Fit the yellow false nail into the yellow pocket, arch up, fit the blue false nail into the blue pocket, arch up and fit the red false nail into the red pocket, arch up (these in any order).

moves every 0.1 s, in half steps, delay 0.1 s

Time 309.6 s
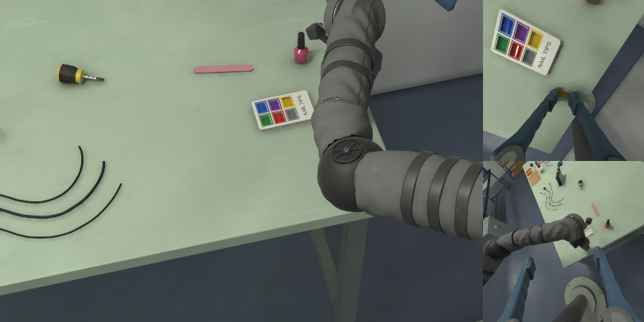C552 R560704487435573481508532595124e644694561 L532788491500600500587500549023e524714409

L505484484
L506488481
hold
hold
L500498500
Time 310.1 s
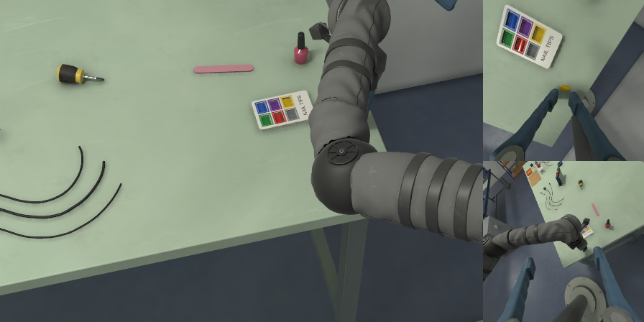C552 R560704487435573481508532594124e644694561 L533786489500600500587500549023e522711406

hold
hold
hold
L499506507
L500510513
L500514518
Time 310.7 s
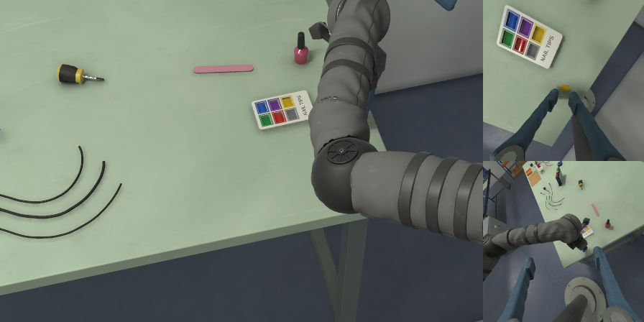C552 R560704487435573481508532595124e644694561 L533786489500600500587500549023e522712408

L498514517
L499514512
L499512507
L501508502
L500508500
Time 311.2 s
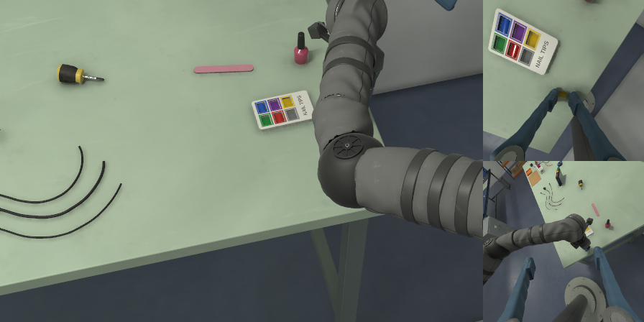C552 R560704487435573481508532595124e644694561 L532789492500600500587500549023e524714410

L499506498
L499506498
hold
L500504500
hold
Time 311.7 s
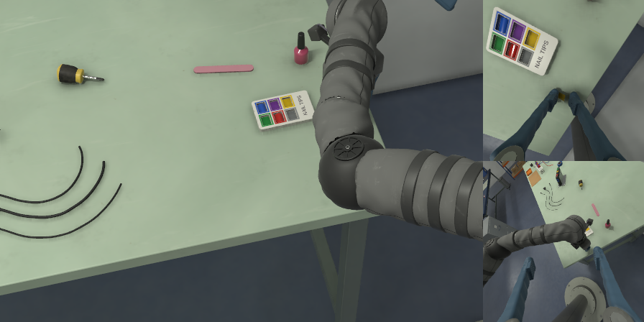C552 R560704487435573481508532595124e644694561 L532790492500600500587500549023e524714410

hold
hold
hold
hold
L500502500500500500485
hold
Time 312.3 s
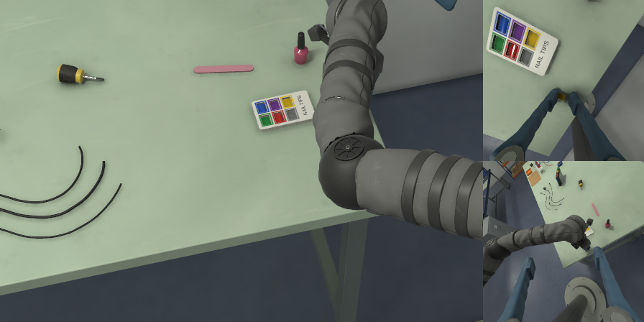C552 R560704487435573481508532595124e644694561 L532790492500600500587500549023e524714410

hold
L503500501
hold
L504498503
L506496503
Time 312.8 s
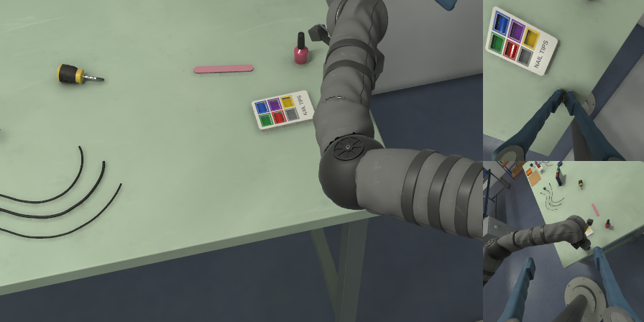C552 R560704487435573481508532595124e644694561 L533790492500600500587500549006e524714410

L503494501
L496494497
hold
L495498498
hold
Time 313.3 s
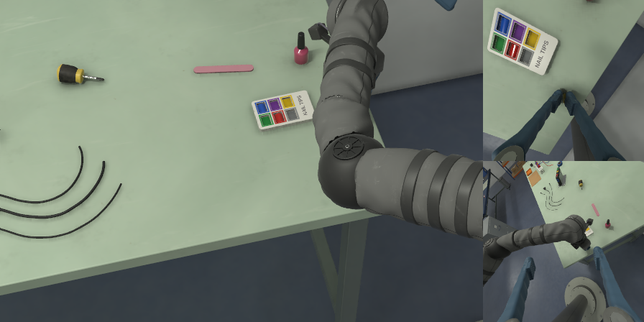C552 R560704487435573481508532595124e644694561 L532789492500600500587500549006e524714410

hold
hold
L500500500500500500494
hold
hold
hold
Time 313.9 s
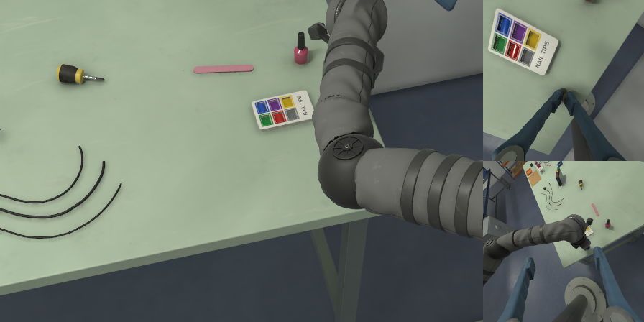C552 R560704487435573481508532595124e644694561 L532789492500600500587500549006e524714410

hold
hold
L500498500
L496492502500492500500
L493484504500482500500
L489476506500470500500
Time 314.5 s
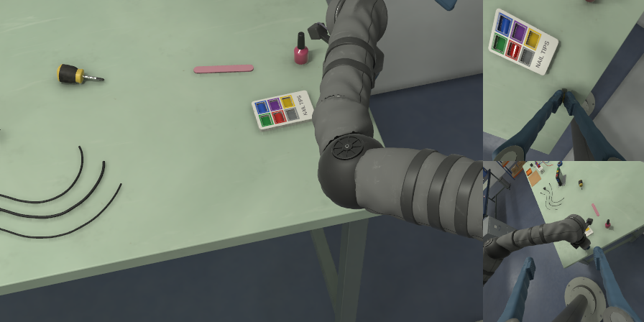C552 R560704487435573481508532595124e644694561 L532788492500600500586500551002e524713410

L486472507499462498500
L482470509499458498500
L476472510500456500500
L475476513500456500500
L472482515500456500500
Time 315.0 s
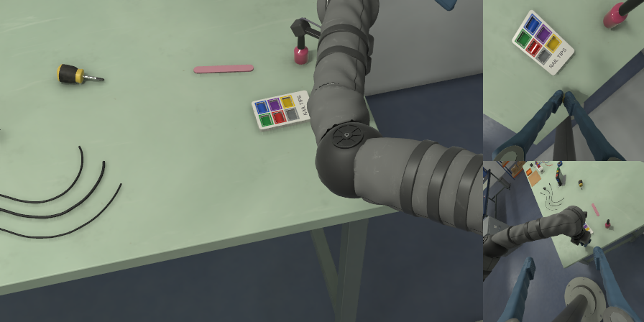C552 R560704487435573481508532595124e644694561 L528782494500600500567500574002e523707411

L470486516500456500500
L465492516501456502500
L465496516501456502500
L465500516501456502500
L466500517500456500500
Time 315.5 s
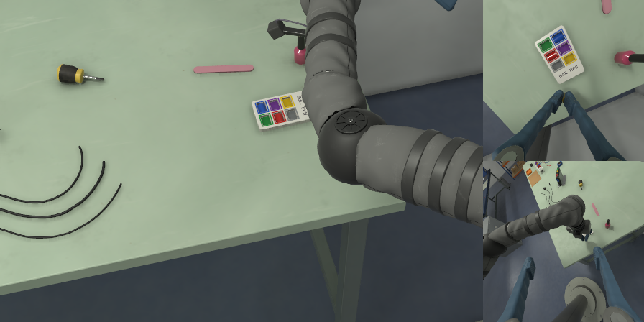C552 R560704487435573481508532595124e644694561 L521780497500600500537500593002e525705415

L466502517500456500500
L466502517501456502500
L466502517501456502500
L465502516501456502500
L465502516500458500500
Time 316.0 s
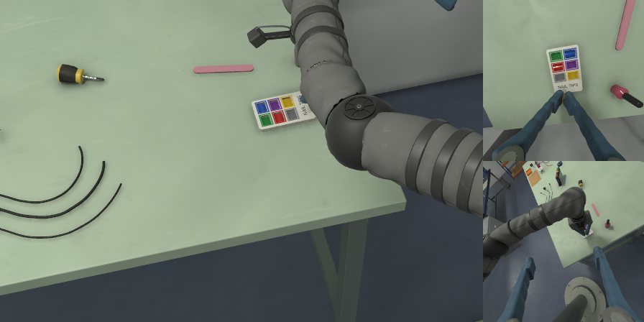C552 R560704487435573481508532595124e644694561 L513780501500600500503500600002e528704420

L469502514501462502500
L475502513501470502500
L486502507501480502500
L493500504
hold
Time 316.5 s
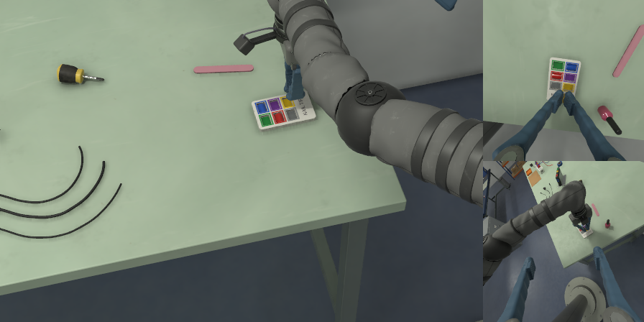C552 R560704487435573481508532595124e644694561 L507781504500600500479500598002e531704424

hold
hold
L494512501
L488522502
L488530502499498498500
L490530503
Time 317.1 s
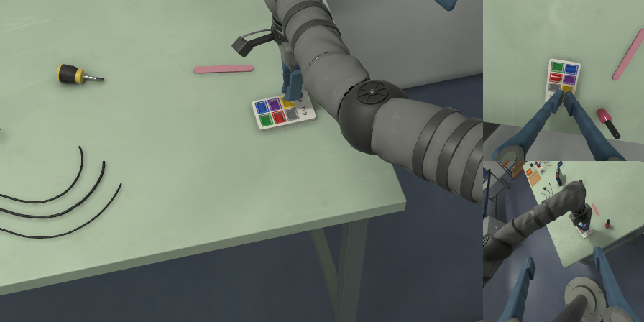C552 R560704487435573481508532595124e644694561 L506783504500600500479500598002e533705426

L496526500
L497520499
L498510496
L500504496
hold
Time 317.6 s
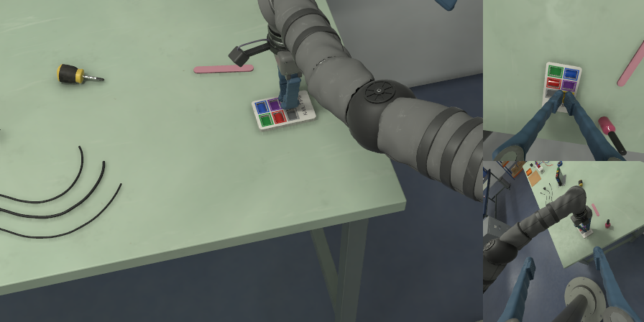C552 R560704487435573481508532595124e644694561 L505788504501600500478500598002e534707427

hold
hold
L500500500500500500510
L500500500500500500506
hold
hold
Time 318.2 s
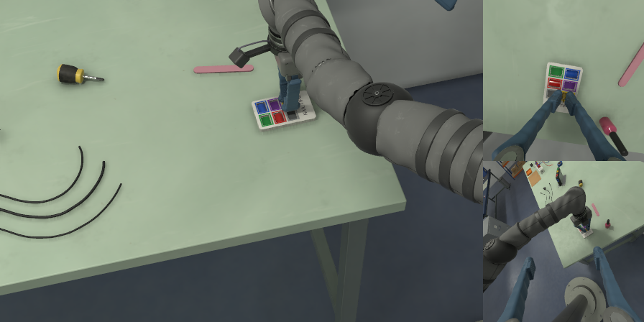C552 R560704487435573481508532595124e644694561 L505788503501600500478500598012e534707427

hold
L500500504
L498500510
L497500513
L497498513
